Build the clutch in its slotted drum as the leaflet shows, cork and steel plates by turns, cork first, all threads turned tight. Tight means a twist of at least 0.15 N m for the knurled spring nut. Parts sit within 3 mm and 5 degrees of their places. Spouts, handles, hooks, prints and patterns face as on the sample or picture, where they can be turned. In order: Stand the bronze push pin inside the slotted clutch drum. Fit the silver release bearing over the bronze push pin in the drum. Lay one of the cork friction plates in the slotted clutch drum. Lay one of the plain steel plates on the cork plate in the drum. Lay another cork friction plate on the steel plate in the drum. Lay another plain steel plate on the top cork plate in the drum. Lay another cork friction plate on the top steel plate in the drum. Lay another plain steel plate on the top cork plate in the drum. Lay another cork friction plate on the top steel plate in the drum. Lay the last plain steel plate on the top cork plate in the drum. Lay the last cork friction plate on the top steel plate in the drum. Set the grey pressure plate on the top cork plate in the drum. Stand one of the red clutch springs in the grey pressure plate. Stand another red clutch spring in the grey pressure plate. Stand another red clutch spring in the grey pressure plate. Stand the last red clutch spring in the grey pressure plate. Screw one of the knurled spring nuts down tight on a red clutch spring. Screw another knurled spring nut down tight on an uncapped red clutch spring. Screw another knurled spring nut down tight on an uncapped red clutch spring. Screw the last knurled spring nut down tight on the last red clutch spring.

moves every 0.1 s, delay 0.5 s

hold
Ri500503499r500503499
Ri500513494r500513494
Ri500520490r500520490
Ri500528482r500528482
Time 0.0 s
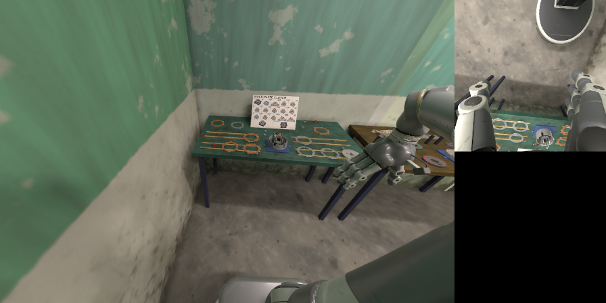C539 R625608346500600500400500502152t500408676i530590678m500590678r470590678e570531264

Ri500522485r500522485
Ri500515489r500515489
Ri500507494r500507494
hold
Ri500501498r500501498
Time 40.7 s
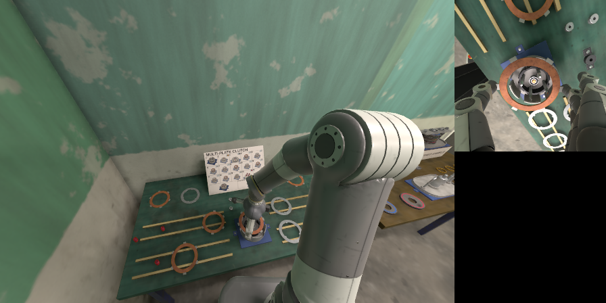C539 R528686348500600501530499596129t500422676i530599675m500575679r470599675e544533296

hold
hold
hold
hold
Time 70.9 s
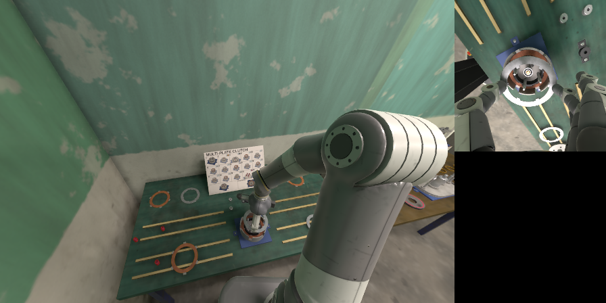C539 R532683350501600500529500596092t500440676i530597676m500555678r470595676e549533295

hold
hold
R500509500501500499500
R500519499
R500522499
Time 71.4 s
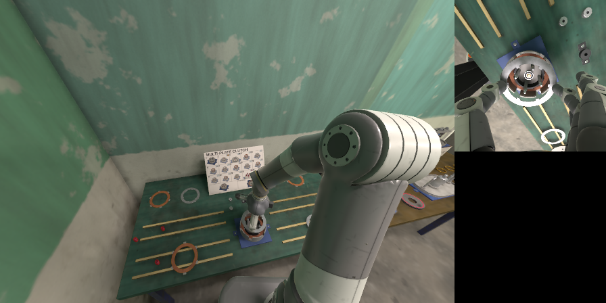C539 R531683350500600500530500595092t500440676i530597676m500555678r470595676e549534296

R500519500
R500514500
R500510500
R500508500499500500500
R500507500
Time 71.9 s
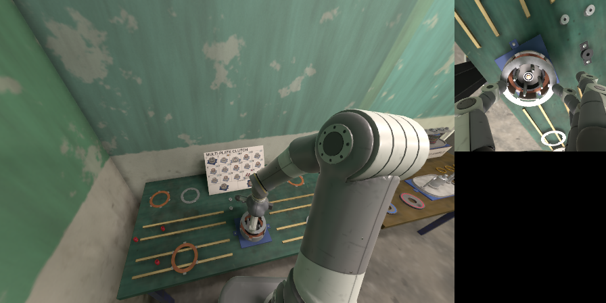C539 R531687350501600500530499595092t500440676i530597676m500555678r470595676e549535299

hold
hold
hold
hold
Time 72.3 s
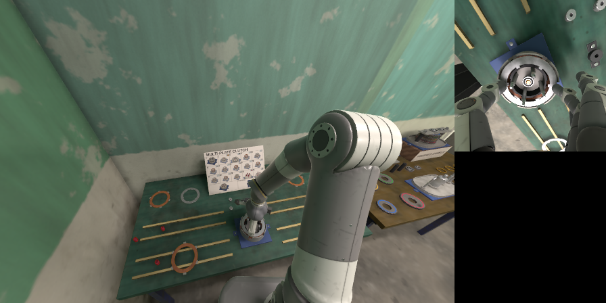C539 R531694350501600500530499595092t500440676i530597676m500555678r470595676e549539306

Rt500506501i500502499m500491500r500502499
Rt500501500i500513493m500499500r500514492
Rt500495500i500517490m500507500r500522487
Rt500493500i500523484m500510500
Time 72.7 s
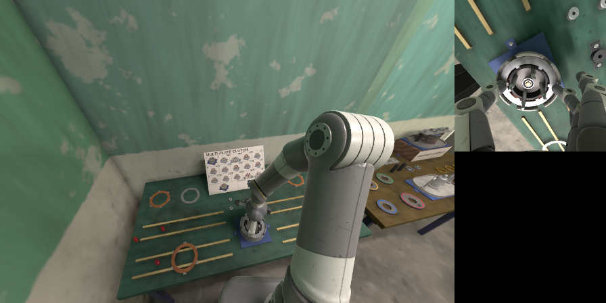C539 R531696350501600500530500595092t500440676i530597676m500555678r470595676e549540308

Rt500492500i500517487m500512500r500516489
Rt500491499i500512490m500513499r500511491
R500498499t500487500m500504500
R500491498t500498501i500498501m500485501r500501499
R500482499t500500499i500501499m500499500r500503497
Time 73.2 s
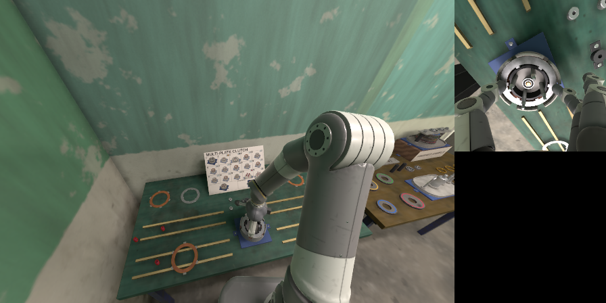C539 R531696350501600500530500595093t500439676i530610669m500555678r470611668e549540308

R500475500i500501499
R500476500t500501499m500507499
R500483500501500501500
R499491500r500504496
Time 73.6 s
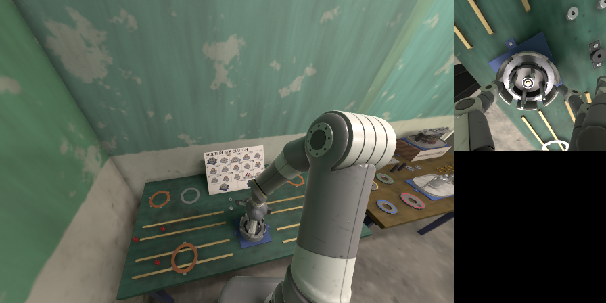C539 R531694350501600499530501595111t500429676i530624658m500564678r470622660e549539306

R500496500
hold
Rr500503497
hold
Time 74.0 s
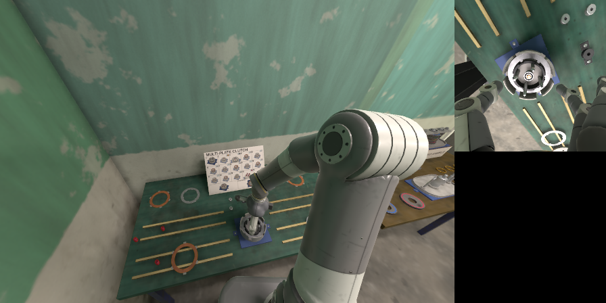C539 R531685350500600500530500595109t500432676i530624657m500565678r470621660e549535299

hold
Rr500503497
hold
hold
R491502496500499500500t500492500m500508500r500503497
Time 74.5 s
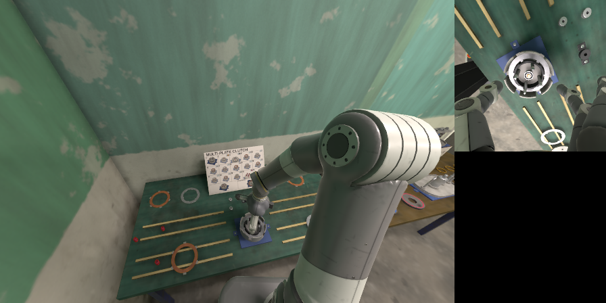C539 R531683350500600501530500595109t500433676i530624657m500565678r470621660e549534296

R481504492500497500500t500486500m500517500
R469506488500494500500t500483500m500517500r500503497
R459508485500493500500t500488500r500503497
R454509482500492500500t500492500r500506494
R452510480500491500500
R452509481500491500500t500499500e480505511
R452509481500492500500e479506512
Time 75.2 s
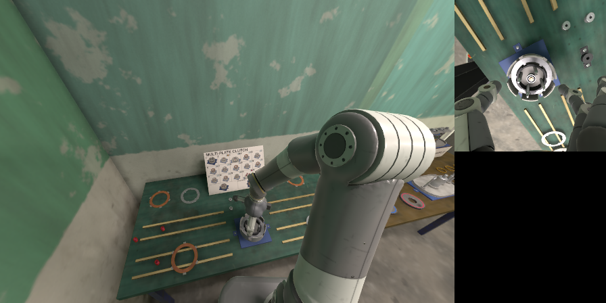C539 R527684348500600500528500596122t500427676i530624657m500572678r470619662e547534296

R452510481500492501500
R452510481501491501500
R452509481501491501500
R452509481500492501500
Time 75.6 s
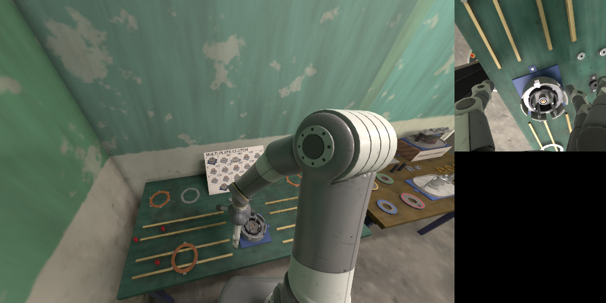C539 R508688341500600501516499599146t500414676i530624657m500583678r470618663e539535300

R453510481500492500500
R453510481500492500500
R454509482500492501500
R458508483500492501500
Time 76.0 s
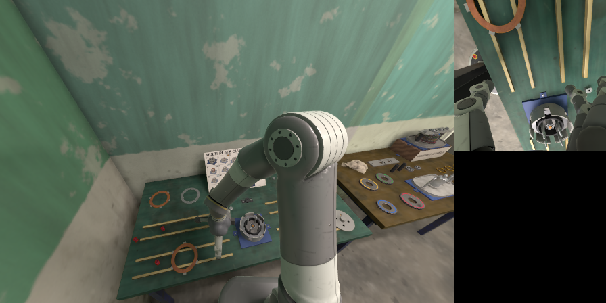C539 R486693332500600501503499600146t500414676i530624657m500583678r470619662e527538304

R466506486500494501500
R474505489500495501500e484509503
R482503493e490506503
R490502496500498500500e494504501
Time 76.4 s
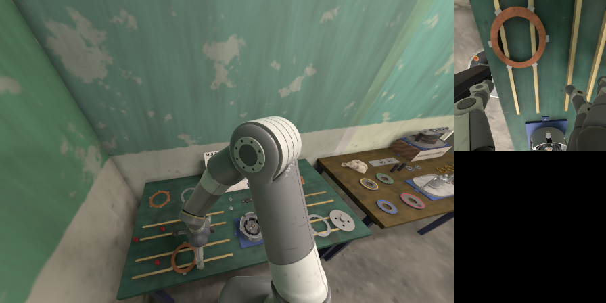C539 R463697323500600501489499599146t500414676i530624657m500583678r470619662e509544308

R496500498e498501500
R499500500
hold
hold
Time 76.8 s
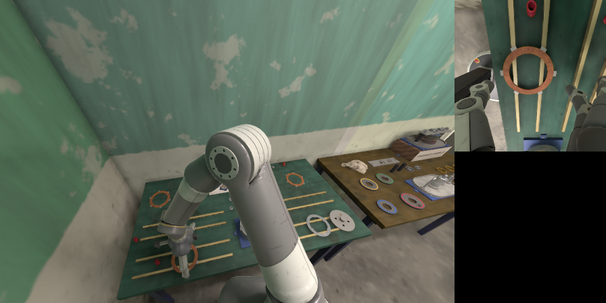C539 R450700317500600501481499598146t500414676i530624657m500583678r470619662e502547308

hold
hold
hold
R500508500
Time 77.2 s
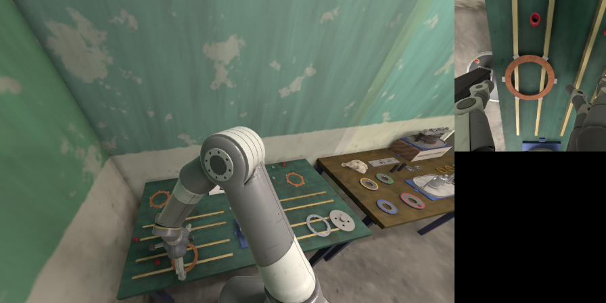C539 R447700316500600501479499598146t500414676i530624657m500583678r470619662e500548309

R500516500
R500518500
R500515499
R501511499501499501500
R500507500
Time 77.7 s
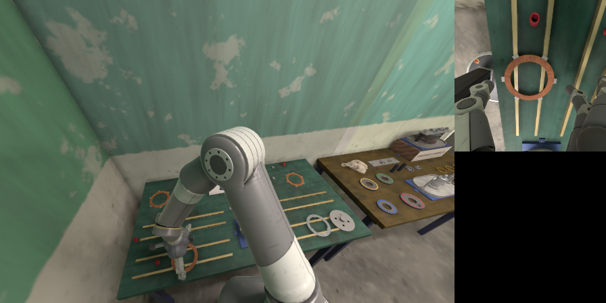C539 R447700316500600501479499598146t500414676i530624657m500583678r470619662e500548309

R501503500500500500500
hold
hold
hold
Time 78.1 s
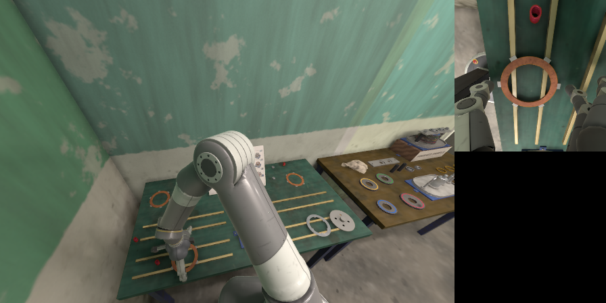C539 R447708316500600501479499598146t500414676i530624657m500583678r470619662e496553311

Rt500509500m500491500
R500500500t500504501m500496501
Rt500509502i500496504m500486503r500503497
Rt500516503i500493506m500476503r500499500
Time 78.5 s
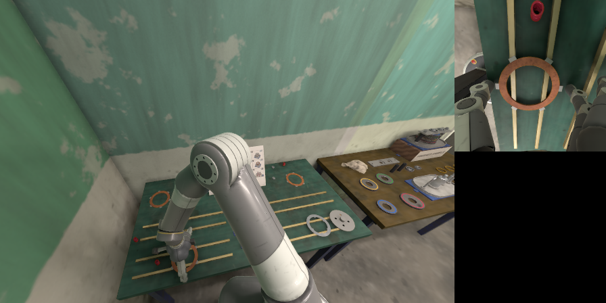C539 R447709316500600502479498598146t500414676i530624657m500583678r470619662e494553311

Rt500522503i500493506m500467502r500496503
Rt500522503i500492506m500470502r500495504
Rt500522502i500492506m500469501r500496503
Ri500492506
R500498500i500492505r500498501
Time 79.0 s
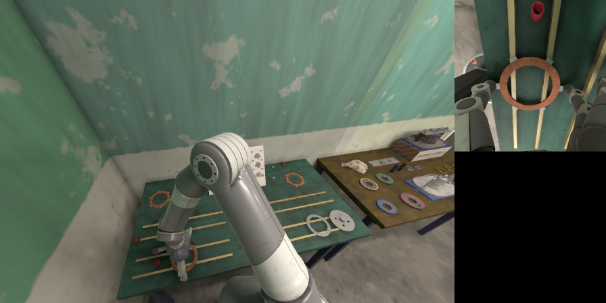C539 R447709316500600502479498598135t500419676i530624657m500577679r470619662e494553311

R501493500i500492505r500498501
R506486502500499500500i500492505r500498501
R513479505500498500500i500492505r500496502
R522474510500496500500i500493504r500495503
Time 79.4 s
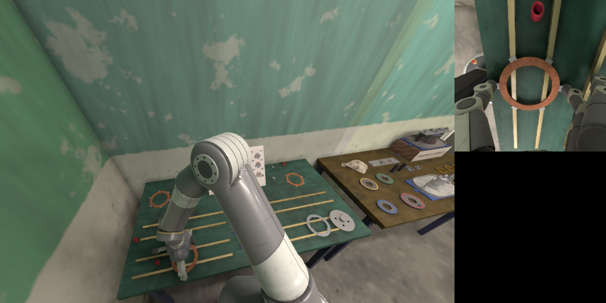C539 R447709316500600501479499598130t500421677i530615665m500574680r470611668e494553311

R533472513500494500500
R540472516500493500500m500467502r500495503
R543476517499493500500
R545481518499492499500i500498501r500498501
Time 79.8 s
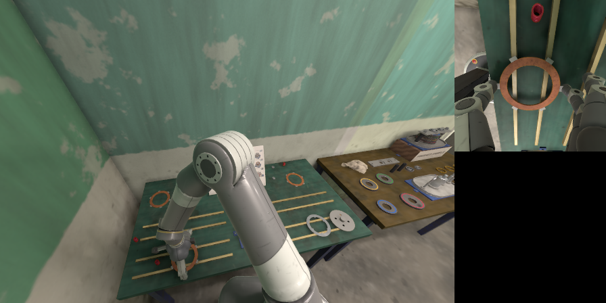C539 R448706316500600502478498598130t500422677i530605671m500575679r470608670e497551310

R547485519500491499500e539489492
R548489519500492499500e537491492
R549493519499492500500r500499500e532494492
R549496520499491500500e529496493
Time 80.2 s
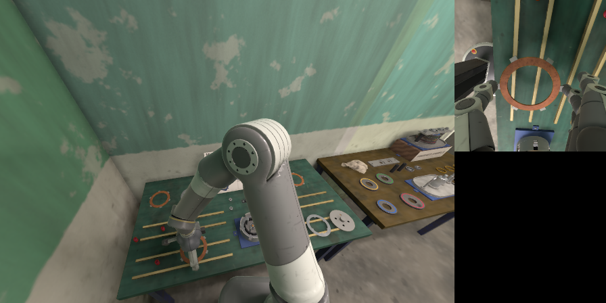C539 R461694322499600502470498595129t500422676i530599675m500575679r470603673e513542306

R550498520500491499500e527498495
R549499519500491499500i500499500r500497501
R549500519500492499500
R548500519500492499500i500499500r500496501
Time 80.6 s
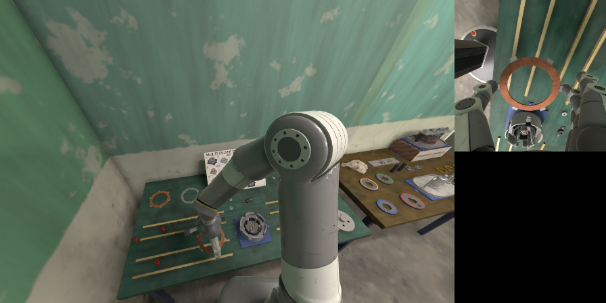C539 R482687330499600502458498591130t500422676i530597676m500575679r470601674e531536302

R546500518500492499500i500498500r500497501
R540500516500493499500
R532499513500494499500
R523499509500496500500
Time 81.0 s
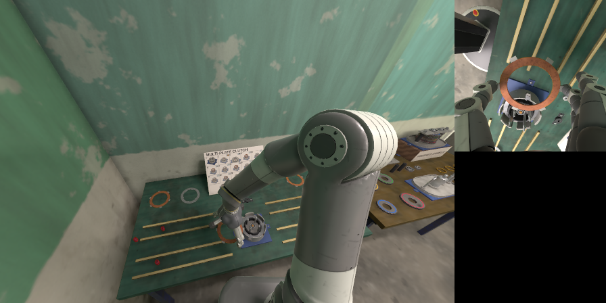C539 R503686339499600501446498584130t500422676i530597676m500575679r470599675e544535300

R514500506500498500500
R507500503501499499500
R503500501
hold
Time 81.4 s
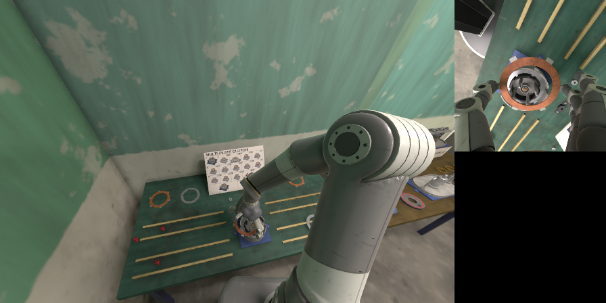C539 R523686347499600500436499577130t500422676i530594676m500575679r470595676e554536299

hold
hold
hold
hold
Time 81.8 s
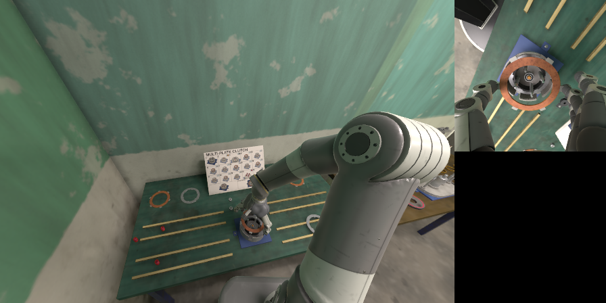C539 R530686350499600501433499574130t500422676i530594676m500575679r470594676e558537299

hold
R500508500500499501500
R500517499
R501520499499500501500
R500518499
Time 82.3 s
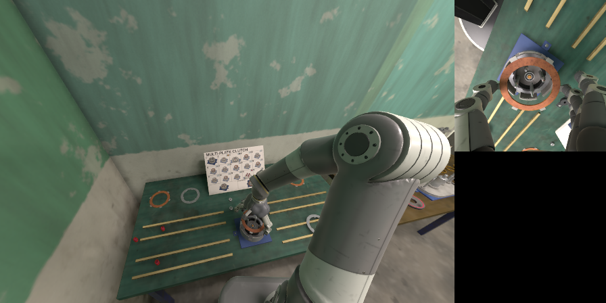C539 R531686350499600501433499574130t500422676i530594676m500575679r470594676e557536299

R500515500
R500513500
R500512500
R500511499
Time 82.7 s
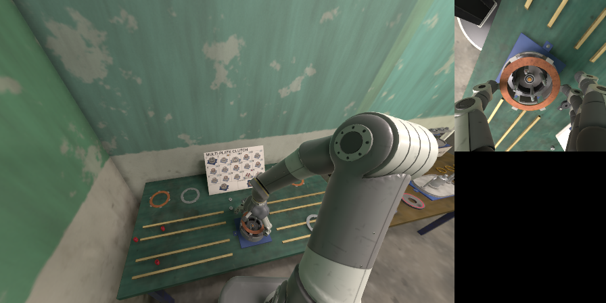C539 R530691350498600501432498574130t500422676i530594676m500575679r470594676e558538302

R500510499
R500508500
hold
hold
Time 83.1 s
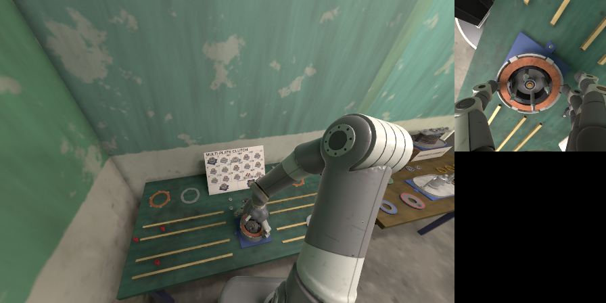C539 R531698350498600500433499574130t500422676i530594676m500575679r470594676e559542308

hold
hold
Rt500515503m500475503
Rt500505501m500492501
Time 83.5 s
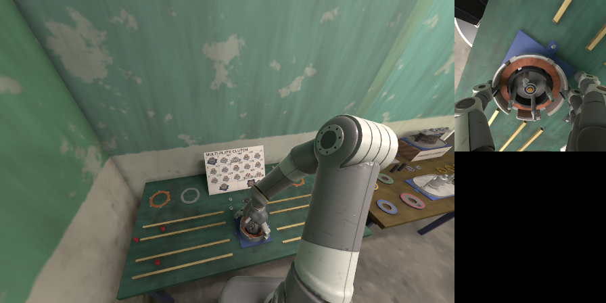C539 R531702350498600500433499574130t500422676i530594676m500575679r470594676e558544312

Rt500499500m500501500
Rt500498500m500502500
Rt500497500m500503500
Rt500497501m500503501
Ri500502499r500502499
Rt500498500i500516492m500503500r500515492
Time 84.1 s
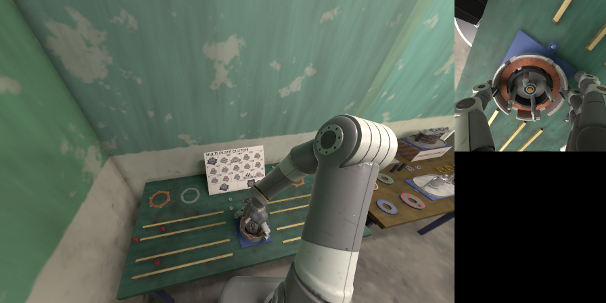C539 R531702350498600500433498574131t500421676i530594676m500576679r470594676e558545313

R500499500t500498499i500520489m500502499r500520489
R500491500t500498499m500502499r500517490
R502481500i500516489m500502499r500514490e508490482
R512473500500502500500t500498500i500511492r500512491
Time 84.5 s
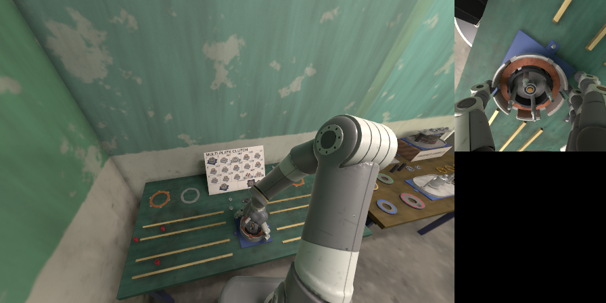C539 R531702350498600500433499574139t500418676i530594676m500580679r470594676e558545313

R524471501500506500500i500509493
R538482503500509500500r500506495
R548494504500511500500i500503497
R552501504500512500500
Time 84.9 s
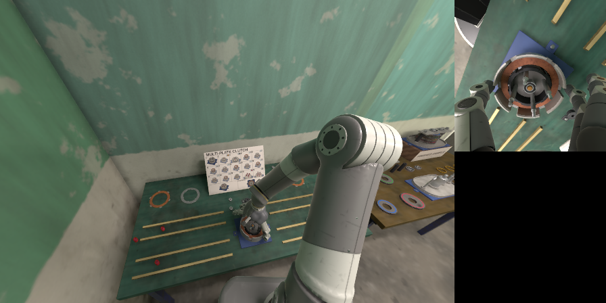C539 R531699349498600500433498574143t500416676i530613666m500582679r470613666e558544311

R553503503500512500500
R551505503500512500500
R552505503500512499500
R552506503500512499500e523509497
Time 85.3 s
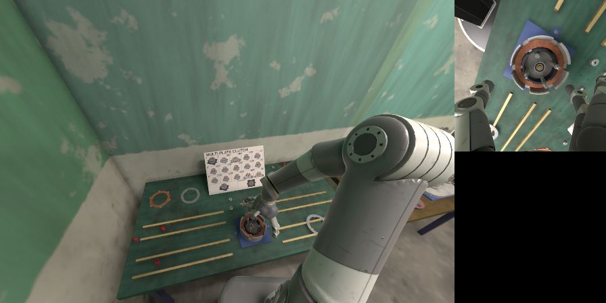C539 R543689351498600501440498580146t500414676i530623658m500583678r470624658e563538300

R551506503500512499500
R552507503500512499500
R551507504500512499500
R551506504500512499500
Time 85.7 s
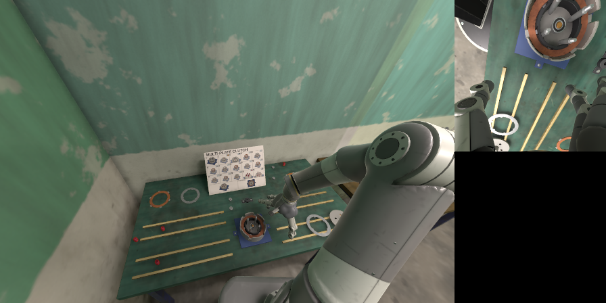C539 R566691352498600501456498590146t500414676i530625657m500583678r470624657e572540296

R550506503500511499500
R548507503500511499500
R544506502500510499500
R536505503501508499500
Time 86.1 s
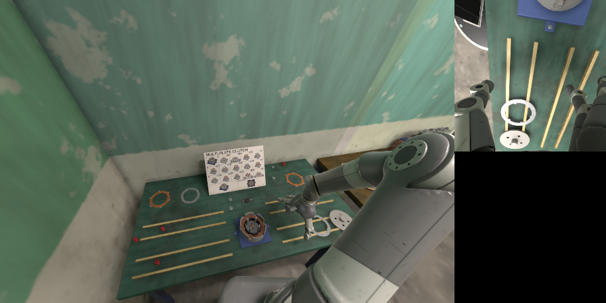C539 R589694354499600501473498596146t500414676i530625657m500583678r470624657e582544295

R528504502501507500500
R519502501500504500500
R511501501500502499500
R504501500
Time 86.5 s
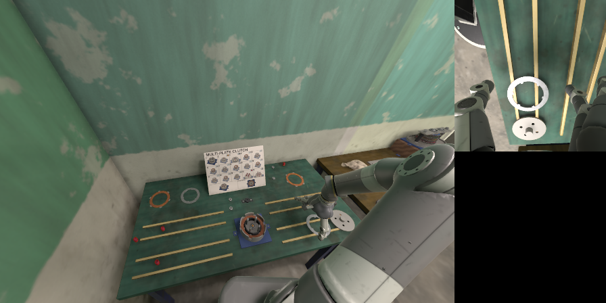C539 R611697355499600501490499600146t500414676i530625657m500583678r470624657e591550295

R501500500
hold
hold
hold
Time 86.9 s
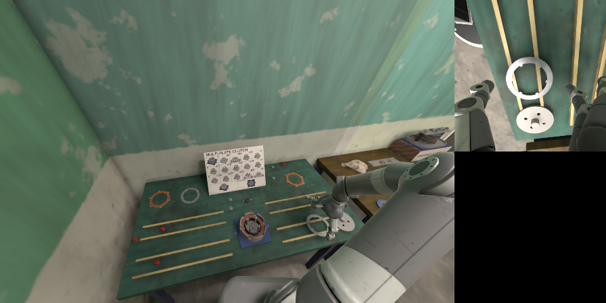C539 R622698356499600501499499600146t500414676i530625657m500583678r470624657e596555295

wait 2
R500503500t500509500m500492500
R500506500t500512500m500488500e505504500
R500507500t500511500m500489500
R500507500t500507500m500489500
R500506500t500505500m500489500
R500506500t500505500m500490500
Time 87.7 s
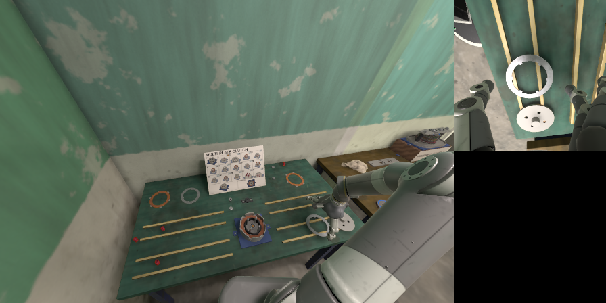C539 R622698356500600502499498600146t500414676i530625657m500583678r470624657e597555295

R500507500t500506500m500496500
R500507500t500508500m500498500
R500507500t500501500i500499501m500494500r500499501
R500507500t500511501i500495504m500476499r500495504
